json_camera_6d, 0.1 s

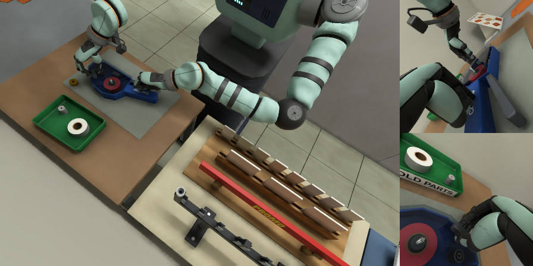R -345 -197 691, -13 45 88, -90 32 -30, 7, tips 13 30 103, 18 49 105, 5 49 104. L -192 -143 705, -55 34 76, 83 28 48, 0, tips 18 -37 68, 14 -42 105, 5 -37 63. Base. Camera 1483, 14 -43 -89
{"right": {"position": [-0.345, -0.197, 0.691], "rotation": [0.420, 0.830, -0.366, -0.898, 0.323, -0.298], "gripper": 0.007, "thumb": [0.013, 0.030, 0.103], "index": [0.018, 0.049, 0.105], "middle": [0.005, 0.049, 0.104]}, "left": {"position": [-0.192, -0.143, 0.705], "rotation": [0.050, -0.895, 0.443, 0.832, 0.283, 0.477], "gripper": 0.000, "thumb": [0.018, -0.037, 0.068], "index": [0.014, -0.042, 0.105], "middle": [0.005, -0.037, 0.063]}, "base": [0.000, 0.000, 0.000]}

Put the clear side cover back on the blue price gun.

{"right": {"position": [-0.347, -0.193, 0.696], "rotation": [0.420, 0.830, -0.366, -0.899, 0.324, -0.296], "gripper": 0.000, "thumb": [0.015, 0.049, 0.095], "index": [0.017, 0.038, 0.100], "middle": [0.005, 0.042, 0.101]}, "left": {"position": [-0.196, -0.137, 0.714], "rotation": [0.047, -0.894, 0.445, 0.840, 0.276, 0.466], "gripper": 0.000, "thumb": [0.018, -0.037, 0.068], "index": [0.013, -0.046, 0.106], "middle": [0.005, -0.036, 0.062]}, "base": [0.000, 0.000, 0.000]}
